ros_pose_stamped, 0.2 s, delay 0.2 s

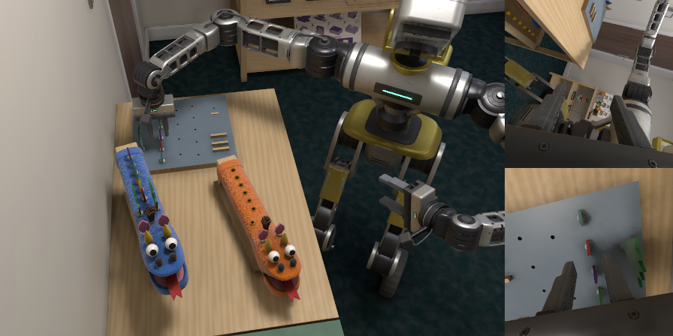R 323 -604 95, 0 0 -100, 59 -81 0, 33. L 329 57 202, -44 -84 -31, -15 -27 95, 56. Base. Camera 1109 84 1107, -59 -28 -76, -44 90 1
right_pose: {position: {x: 0.3232, y: -0.6039, z: 0.0955}, orientation: {x: 0.951, y: 0.308, z: 0.001, w: 0.001}}
right_gripper: {position: 0.0327}
left_pose: {position: {x: 0.3287, y: 0.0570, z: 0.2024}, orientation: {x: 0.784, y: -0.196, z: -0.139, w: 0.573}}
left_gripper: {position: 0.0560}
base: {forward: 0.0000, left: 0.0000, turn_left: 0.000}

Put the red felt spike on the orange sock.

right_pose: {position: {x: 0.3240, y: -0.6035, z: 0.0879}, orientation: {x: 0.952, y: 0.306, z: 0.001, w: 0.001}}
